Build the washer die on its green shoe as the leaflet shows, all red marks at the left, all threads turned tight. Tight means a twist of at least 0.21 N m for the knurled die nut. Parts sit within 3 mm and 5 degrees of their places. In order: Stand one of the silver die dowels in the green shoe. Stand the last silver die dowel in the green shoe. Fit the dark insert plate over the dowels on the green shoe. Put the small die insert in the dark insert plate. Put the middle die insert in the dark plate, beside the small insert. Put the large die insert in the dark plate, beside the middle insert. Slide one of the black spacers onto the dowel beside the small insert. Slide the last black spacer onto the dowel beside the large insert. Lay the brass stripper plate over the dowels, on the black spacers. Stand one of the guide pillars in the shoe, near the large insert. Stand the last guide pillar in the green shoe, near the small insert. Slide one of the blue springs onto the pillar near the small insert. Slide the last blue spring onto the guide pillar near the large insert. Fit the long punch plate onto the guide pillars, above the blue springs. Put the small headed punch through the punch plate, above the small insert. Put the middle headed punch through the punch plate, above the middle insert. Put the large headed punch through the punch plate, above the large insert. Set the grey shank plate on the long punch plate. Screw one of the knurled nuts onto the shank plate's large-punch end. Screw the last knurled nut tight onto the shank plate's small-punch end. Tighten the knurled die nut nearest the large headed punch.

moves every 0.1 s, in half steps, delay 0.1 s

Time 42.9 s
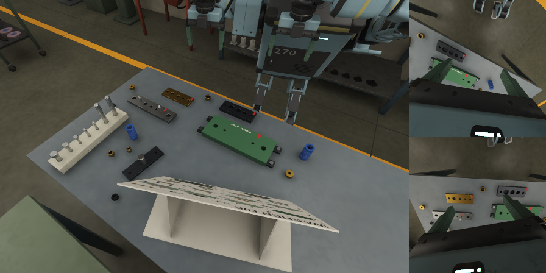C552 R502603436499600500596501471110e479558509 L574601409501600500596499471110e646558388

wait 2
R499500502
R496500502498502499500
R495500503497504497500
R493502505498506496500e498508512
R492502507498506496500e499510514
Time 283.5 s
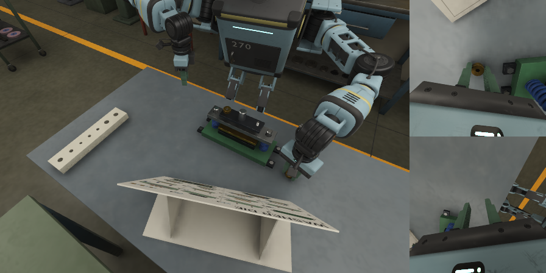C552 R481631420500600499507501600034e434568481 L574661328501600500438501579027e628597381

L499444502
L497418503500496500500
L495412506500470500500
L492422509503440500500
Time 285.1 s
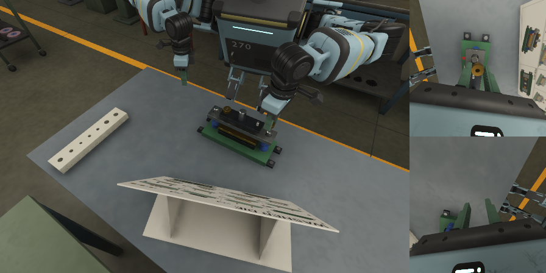C552 R481631420500600499507501600034e434568481 L553623351501600499434500424027e622574385

L473496530500452500500e482480506
L480500522500468500500
L490504512500484500500
L497508503
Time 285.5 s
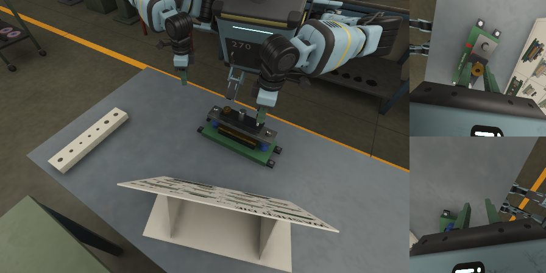C552 R480631420500600499507501600034e434568481 L547622358501600500468500405027e618571386

L500508500
hold
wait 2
L498502499
L498504499
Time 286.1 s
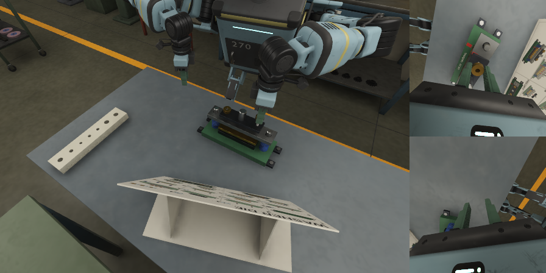C552 R481631420500600499507501600034e434568481 L547624358501600499469500405027e618571386

L498506499502500501500
L497506500
L498506499
L498506499
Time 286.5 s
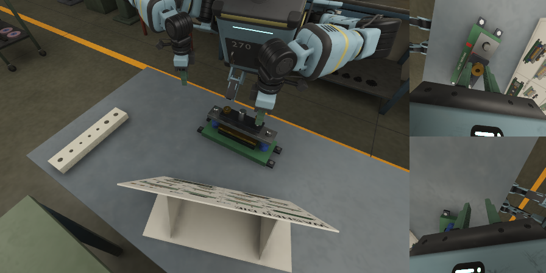C552 R481631420500600499507501600034e434568481 L546625358501600500469500405027e618572386

L500506500
L500508500
L500510500
L499514502
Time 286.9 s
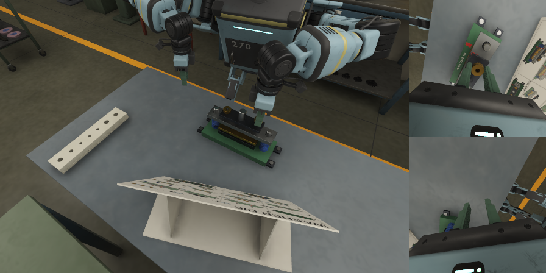C552 R481631420500600499507501600034e434568481 L546626358501600500469500405027e618573385

L500512500
L500510500
hold
hold
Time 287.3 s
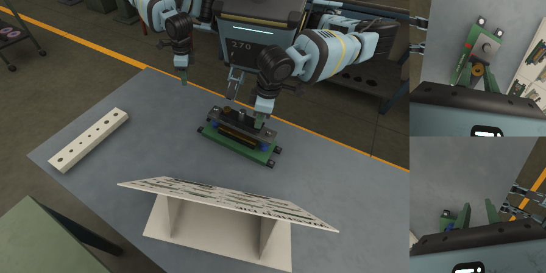C552 R481631420500600499507501600034e434568481 L546629358501600500469500405027e618574385

hold
L499504502500544500500
L499504502500590500500
L499504502500606500500
L499504502500610500500
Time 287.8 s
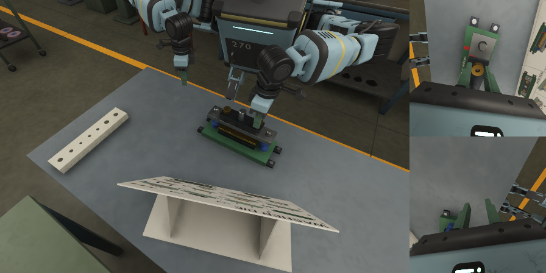C552 R481631420500600499507501600034e434568481 L546629358501600500440501420027e618575385

L499504502500610500500
L499504502500608500500e501508498
L502504501500608500500
L502504501500610500500
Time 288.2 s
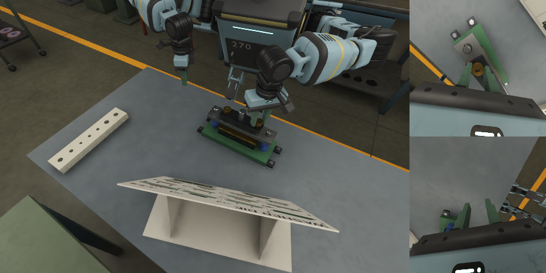C552 R481631420500600499507501600034e434568481 L546629358501600500401501489027e618578384

L502504501500610500500
L502504501502608501500
L502504501500608500500
L502504501500610500500e500508497
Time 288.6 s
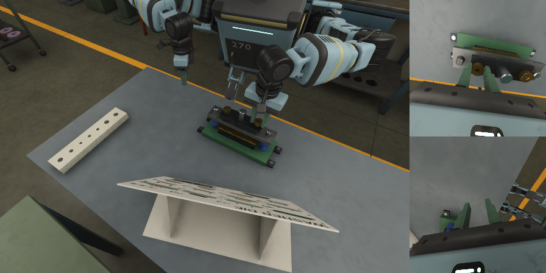C552 R480631420500600499507501600034e434568481 L546629358501600500425501566027e618580383

L502504501502610501500
L503504500500610500500
L503504500500608500500
L503504500500608500500
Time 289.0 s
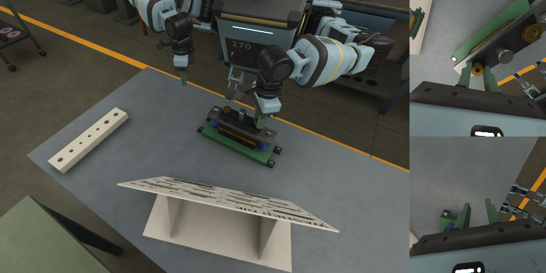C552 R480631420500600499507501600034e434568481 L546629358501600500498500600027e618582383

L503504500500610500500e498502499
L503504500500610500500
L503504500500608500500
L501504498500610500500
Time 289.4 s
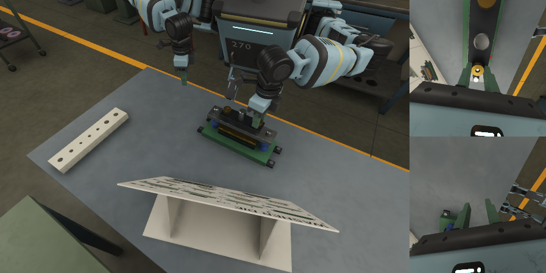C552 R480631420500600499507501600034e434568481 L546629358501600500572500570027e618583382

L501504498500608500500
L501504498499610502500
L501502498499608502500
L501502498500610500500e501504498
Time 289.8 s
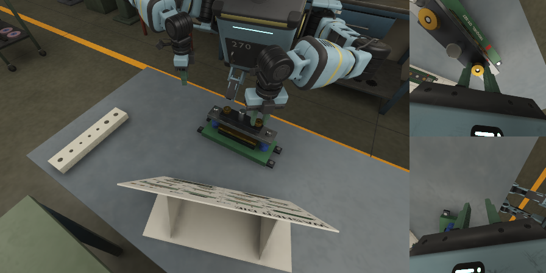C552 R481631420500600499507501600034e434568481 L546629358501600500600499495027e618586382

L501502498500610500500
L501502498500600500500
L501502498500560500500
L501502498500520500500
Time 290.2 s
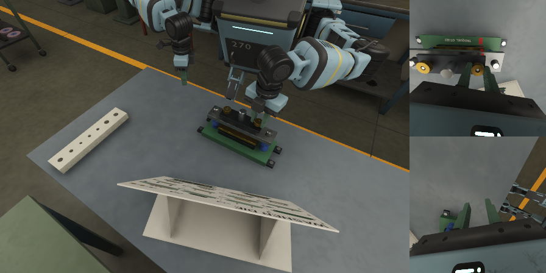C552 R480631420500600499507501600034e434568481 L546629358501600500565499424027e618587382

hold
L501502498500500500500
L501502498500500500510
L501502498500500500506
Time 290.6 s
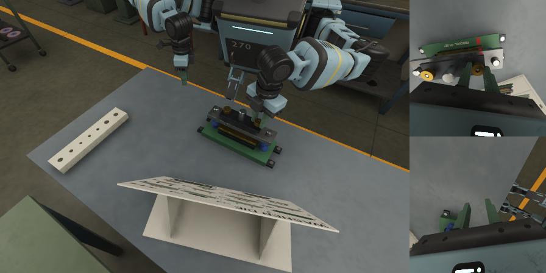C552 R480631420500600499507501600034e434568481 L546629358501600500558499419027e618587382

L500502500
hold
L499500502500498500500
L500500500500484500500
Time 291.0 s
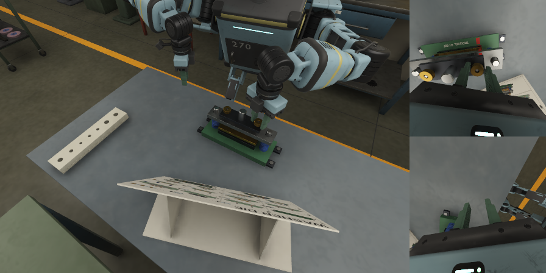C552 R481631420500600499507501600034e434568481 L546629358501600500558499419033e618587382

L500500500500466500500
L500500500500434500500
L500500500500406500500e503490500
L500500500500394500500
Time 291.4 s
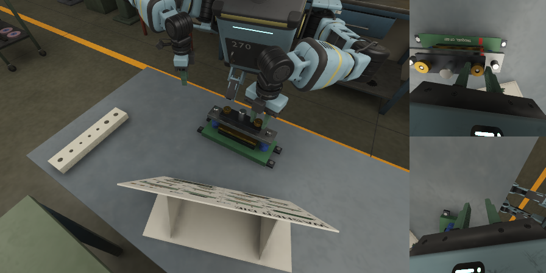C552 R481631420500600499507501600034e434568481 L546629358501600500579499438033e618587382

L500498500500392500500
L500500500500392500500
L500500500500392500500
L500500500500392500500e503490503
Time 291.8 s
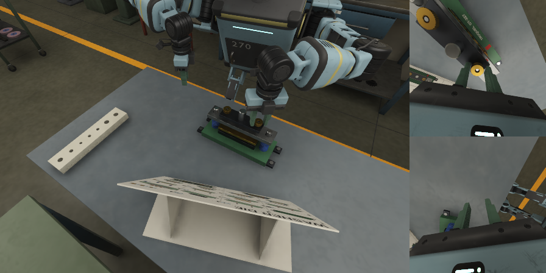C552 R481631420500600499507501600034e434568481 L546629358501600500599499515033e618586382

L500500500500392500500
L500500500500392500500
L500500500500392500500
L500498500500392500500e500488503
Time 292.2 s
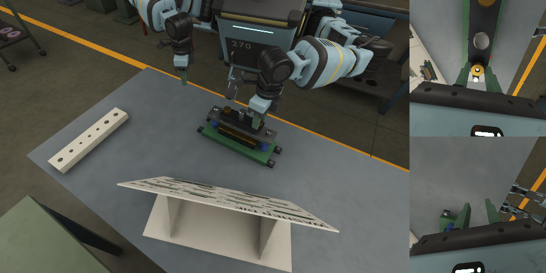C552 R481631420500600499507501600034e434567481 L546629358501600500556500583033e618584382

L499500502500392500500
L499500502500390500500
L500498500500390500500
L501502498500390500500
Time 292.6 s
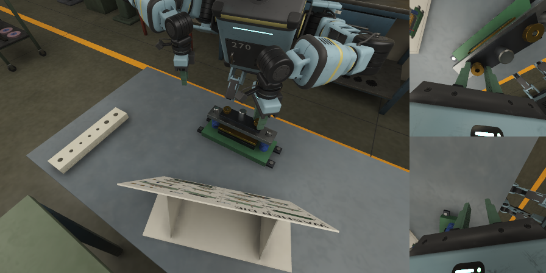C552 R480631420500600499507501600034e434568481 L546629358501600500477500597033e618582383

L500500500500392500500e502484504
L500500500500392500500
L498498499500392500500
L500502500500392500500
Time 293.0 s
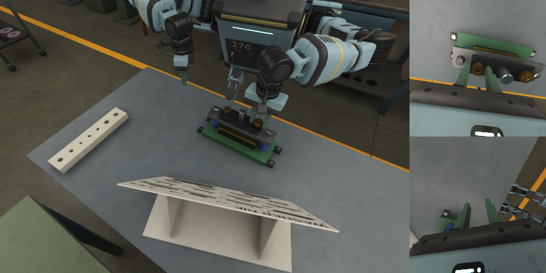C552 R481631420500600499507501600034e434568481 L546629358501600500412501548033e618579383

L500500500500390500500
L500500500500390500500
L500498500500390500500
L499500502500392500500e501482506
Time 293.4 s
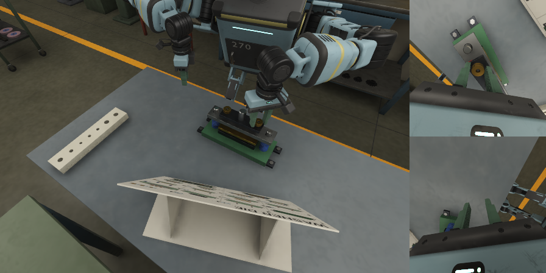C552 R481631420500600499507501600034e434568481 L546629358501600500406501467033e618578384

L499502502500392500500
L500500500500392500500
L500500500502398501500
L500500500502436501500
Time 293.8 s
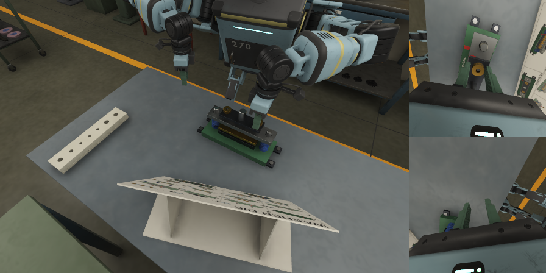C552 R481631420500600499507501600034e434568481 L546629358501600499460500408033e618575385

L500500500500478500500
hold
hold
L500500500500502500467
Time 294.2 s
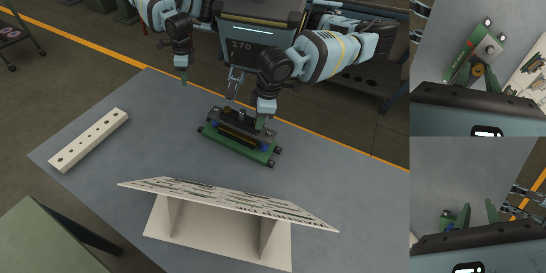C552 R481631420500600499507501600034e434568481 L546629358501600500487500401033e618574385

hold
hold
hold
L500500500500506500500
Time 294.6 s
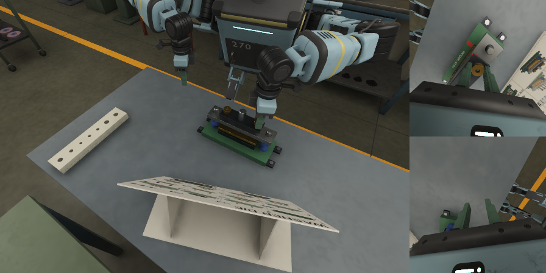C552 R480631420500600499507501600034e434568481 L546629358501600500487500401027e618574385

L500500500500544500500
L500500500500584500500
L500500500500600500500
L502500501500602500500e501506498
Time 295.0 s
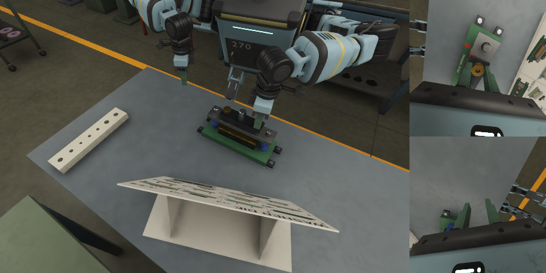C552 R481631420500600499507501600034e434568481 L546629358501600500455500411026e618575384

L500500500500602500500
L500498500500604500500
L500498500499604502500
L500498500499604502500
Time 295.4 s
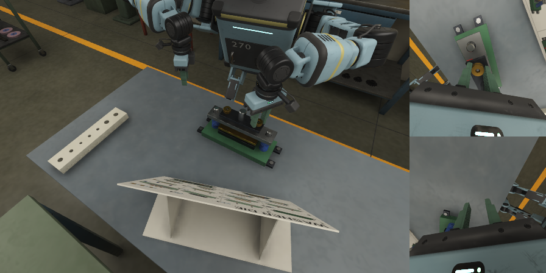C552 R481631420500600499507501600034e434568481 L546629358501600500405501469026e618578384

L500498500500604500500
L500498500500604500500
L500498500499602502500e503502500
L500498500499604502500
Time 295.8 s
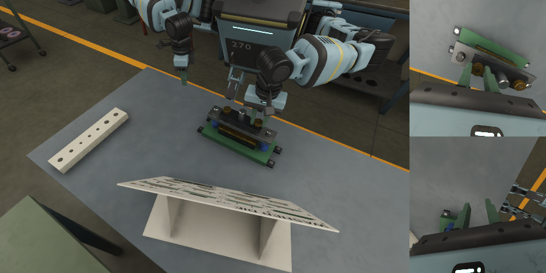C552 R481631420500600499507501600034e434568481 L546629358501600500411501546026e618581383

L500498500500604500500
L500498500500602500500
L500498500500604500500
L500498500500604500500
